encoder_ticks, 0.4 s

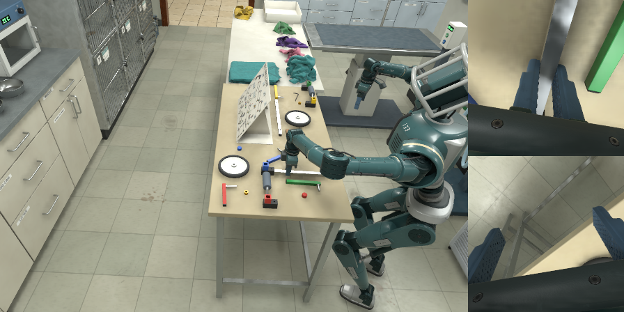R joints 95 71 -75 121 -78 106 -127, 362 -301 995, 0 1 -100, 2 100 0, 95. L joints 100 42 -115 91 -83 72 -104, 506 233 839, 1 1 -100, -50 87 0, 15. Torso joints 328. Base. Camera 171 1317 1882, 38 -65 -66, -85 -53 4
3129,2855,1189,3421,1160,3249,603,95,3185,2527,744,3078,1104,2869,860,15,328,0,0,2048

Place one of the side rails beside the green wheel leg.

3129,2855,1189,3422,1160,3249,603,95,3201,2531,753,3083,1114,2889,859,28,328,0,0,2048
